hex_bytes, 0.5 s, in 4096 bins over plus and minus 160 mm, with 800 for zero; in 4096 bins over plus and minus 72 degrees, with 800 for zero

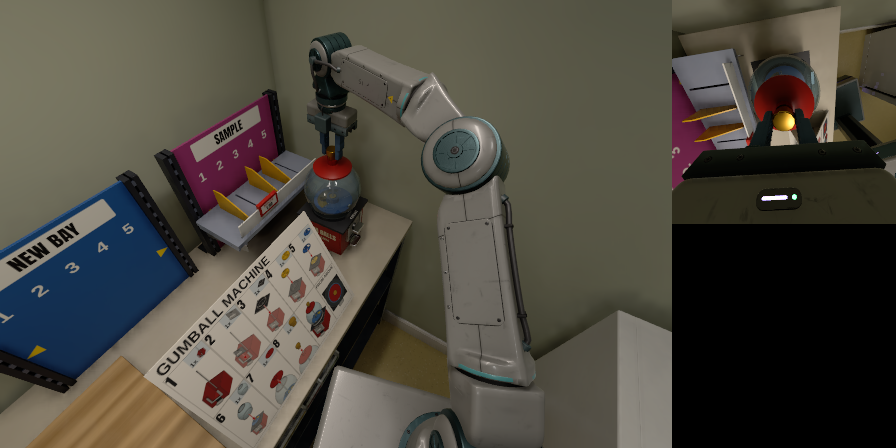R -9 441 631, 0 100 1, 82 1 -58, 30. Base. Head 15 49. Camera 765, 0 75 66, 100 0 0

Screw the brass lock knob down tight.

8007FA8017FB801D57FFF800800800800800
